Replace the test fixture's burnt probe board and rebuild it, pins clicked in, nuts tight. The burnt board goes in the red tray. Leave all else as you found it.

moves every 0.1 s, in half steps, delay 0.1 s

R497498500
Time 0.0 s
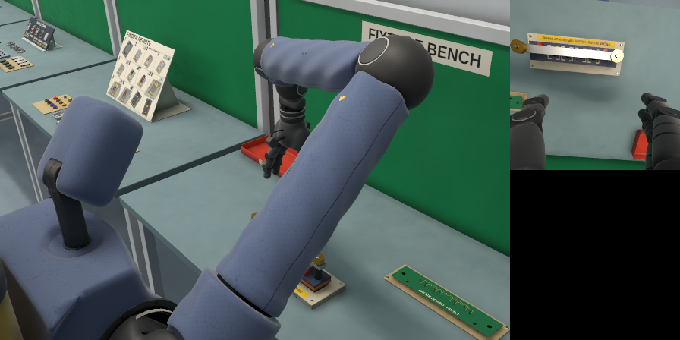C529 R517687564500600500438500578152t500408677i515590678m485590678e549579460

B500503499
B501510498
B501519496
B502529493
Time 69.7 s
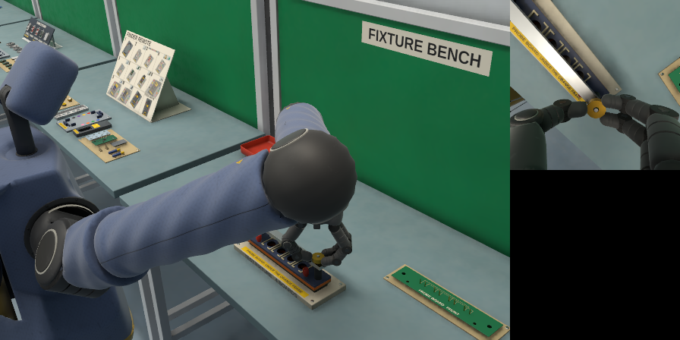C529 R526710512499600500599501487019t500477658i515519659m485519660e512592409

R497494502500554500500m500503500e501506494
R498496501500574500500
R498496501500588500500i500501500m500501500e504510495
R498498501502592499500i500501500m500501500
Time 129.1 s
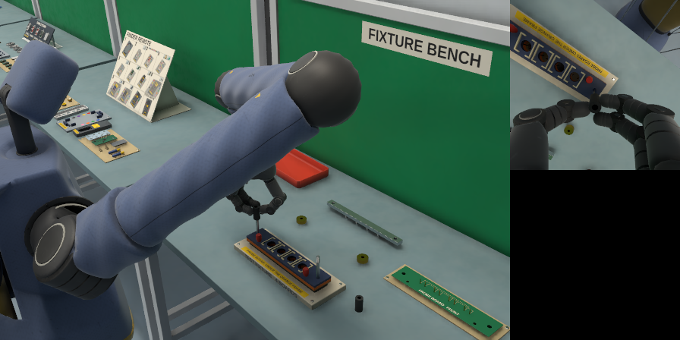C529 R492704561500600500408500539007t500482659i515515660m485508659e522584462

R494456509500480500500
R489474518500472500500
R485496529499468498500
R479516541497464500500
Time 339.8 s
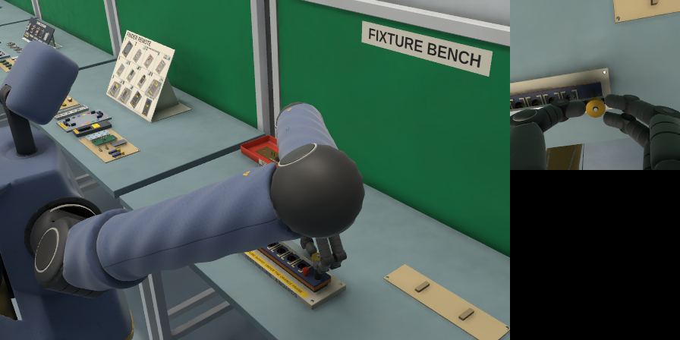C529 R526710512500600501549501413027t500475659i515524660m485524660e514596407

R497498500500404500500
R497498500500404497500e496500495
R497498500500406497500
R497498500500420500500e498500497
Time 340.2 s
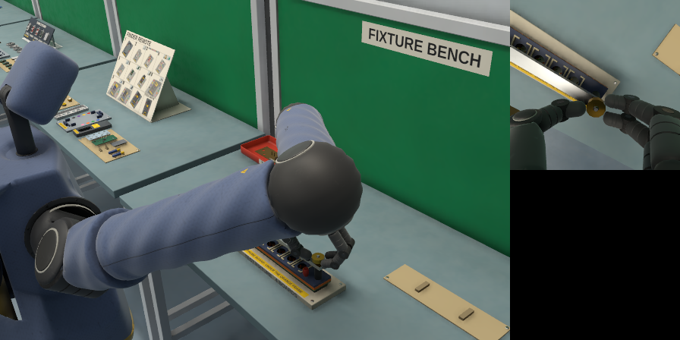C529 R526710512500600501597500475027t500475659i515524660m485524660e513595407

R497500500500440500500
R497498500500466500500
hold
hold
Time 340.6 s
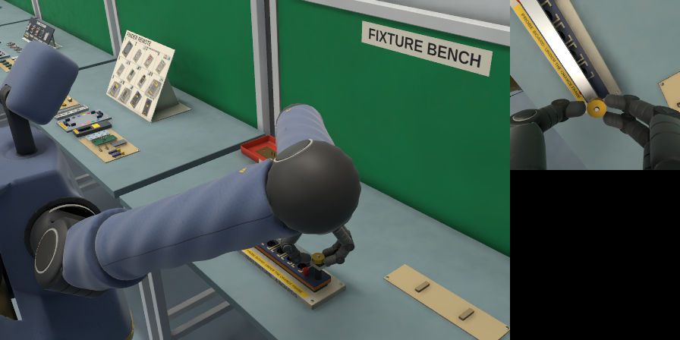C529 R526710512500600501600500504027t500475659i515524660m485524660e513595407

Rt500501500i500499500
R497498502499504498500t500505500i500495500m500495500
R497498502500506500500
R498498501500512500500t500504500i500500499
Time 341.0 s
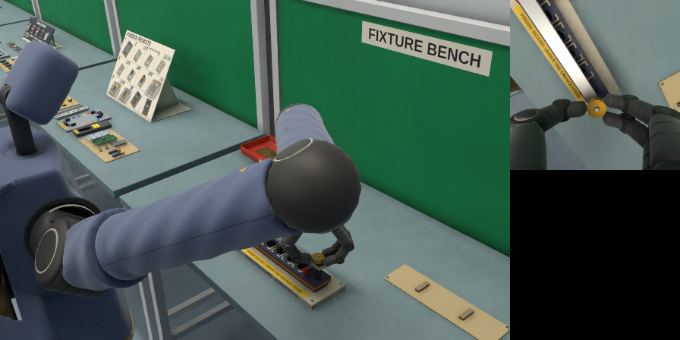C529 R526710512500600501600500502021t500478659i515522661m485521660e513595407

R498498501500520500500t500499499i500499499m500501500
R498498501500536500500t500502498i500497499m500499499e500504497
R498498501500554500500t500505496i500494498m500497498
R497496502500574500500t500506497m500495498
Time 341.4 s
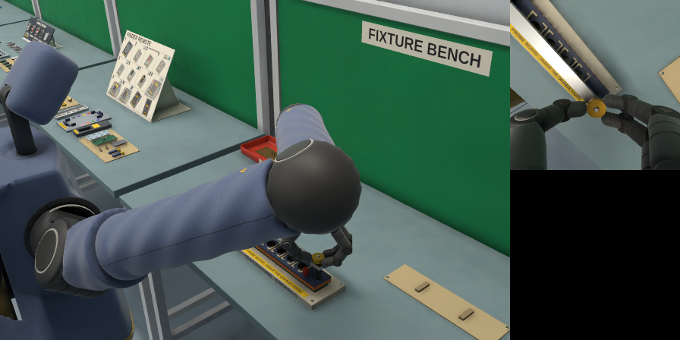C529 R526710512500600501598500481021t500477659i515521660m485521660e513595407

R497496502500590500500t500507497i500495498e505510496
R500496503500596500500
R500496503500596500500t500507497i500494498m500496499e504508495
R498496501501598502500
